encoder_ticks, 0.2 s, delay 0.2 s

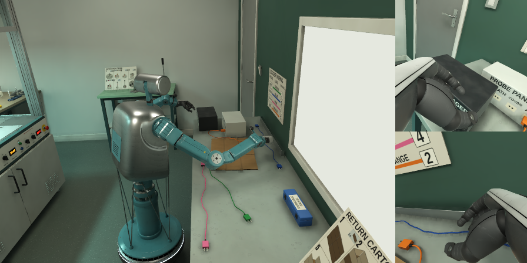R joints 55 37 -19 68 69 -44 38, 731 -324 86, 37 75 -55, 90 -44 1, 21, tips 15 22 124, 15 72 125, 6 44 74. L joints 27 62 -4 130 48 -59 95, 551 276 184, 44 -69 -57, -84 -54 0, 22, tips 15 -21 124, 15 -72 125, 7 -43 74. Torso joints 203. Base. Camera -436 -1514 867, 46 80 -39, 86 -51 -5
2674,2469,1837,2822,2828,1545,2485,21,15,22,124,15,72,125,6,44,74,2354,2756,2008,3527,2595,1379,3129,22,15,-21,124,15,-72,125,7,-43,74,203,0,0,2048

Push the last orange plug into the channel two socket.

2673,2470,1837,2822,2830,1545,2484,21,15,22,124,15,72,125,6,44,75,2357,2755,2006,3529,2594,1376,3130,22,15,-21,124,15,-72,125,7,-43,74,203,29,47,2045
